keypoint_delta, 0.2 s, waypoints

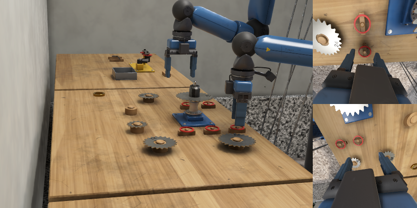R 95 308 1485, 0 100 0, -98 0 -20, 81. L 259 384 1214, 0 100 0, 4 0 100, 59. Base. Camera 430, 1 27 96, 100 -3 0

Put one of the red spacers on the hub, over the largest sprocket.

R500500500500500500500500500 L500511499499499501499499501 B500500500
